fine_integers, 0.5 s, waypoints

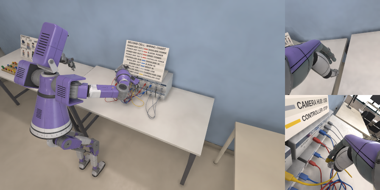R 539 -368 129, 10 -1 -99, 1 -100 1, 7, tips 14 35 124, 24 55 126, 6 57 125, -10 42 56. L 473 309 192, 7 -6 -100, -78 -62 -2, 25, tips 15 -27 125, 23 -67 126, 6 -67 125, -10 -40 66. Base. Camera -441 -940 1113, 64 33 -69, 44 -90 -3
53925,-36824,12883,31255,151,1617,660,1429,3459,12385,2356,5530,12551,556,5708,12469,-994,4238,5648,47342,30912,19248,28052,-13516,1472,2515,1522,-2671,12469,2310,-6682,12589,586,-6692,12513,-972,-4023,6599,0,0,0

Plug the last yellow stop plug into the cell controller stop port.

56875,-37083,12590,31285,-696,1685,0,1777,5577,11574,2110,4344,12062,561,4824,11991,-989,4162,5699,47330,30905,19240,28044,-13515,1476,2541,1529,-2610,12466,2313,-6684,12588,588,-6696,12510,-974,-4021,6608,-2,13,0
